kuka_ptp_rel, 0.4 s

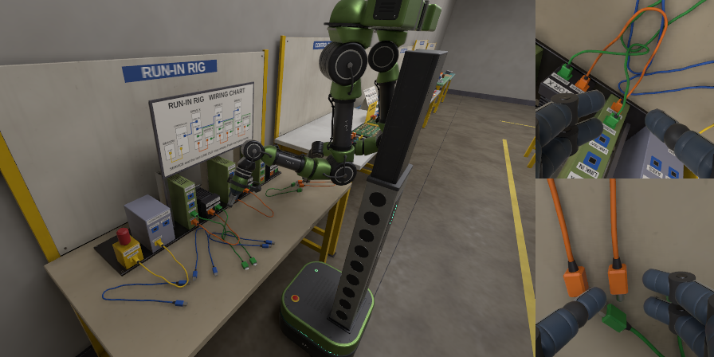R joints -17 -23 99 -39 -56 -98, 353 -190 60, 9 9 -99, -70 72 0, 27, tips 0 -23 146, 12 22 147, -12 21 146. L joints 42 -16 125 -20 -86 -100, 345 449 243, 41 -7 -91, -41 87 -26, 31, tips 0 24 145, 12 -23 147, -12 -23 146. Torso joints 817. Base. Camera -258 1066 843, 50 -71 -50, -80 -60 5

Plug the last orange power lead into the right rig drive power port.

R: PTP_REL {A1 0.08, A2 2.56, A3 -5.82, A4 -2.09, A5 1.69, A6 3.31}
L: GRIP(30.2)
